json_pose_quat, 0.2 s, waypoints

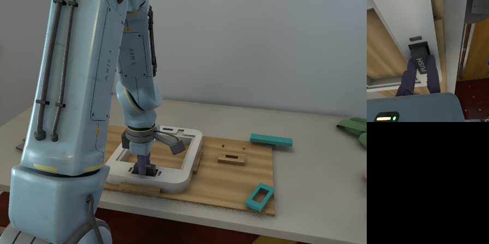R 406 2 55, 0 1 -100, -100 1 0, 20. Base. Camera -188 -216 507, 87 18 -46, 20 -98 1
{"arm": {"position": [0.406, 0.002, 0.055], "rotation": [0.004, -0.704, 0.711, 0.005], "gripper": 0.020}, "base": [0.000, 0.000, 0.000]}

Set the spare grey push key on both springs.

{"arm": {"gripper": 0.030}}
